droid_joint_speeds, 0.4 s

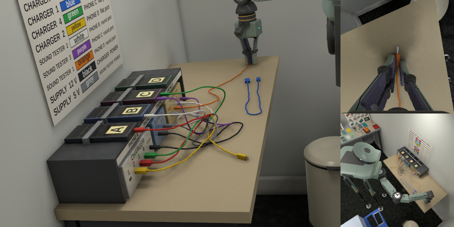R joints 51 98 -97 74 100 -86 89, 825 -149 818, 0 0 -100, -91 -40 0, 8. Torso joints 619. Base. Camera -564 892 1360, 83 -40 -38, -49 -86 -17

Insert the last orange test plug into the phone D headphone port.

[0.01, 0.06, 0.07, 0.00, 0.03, -0.08, -0.06, 1.00, 0.000, 0.000, 0.000, 0.000]
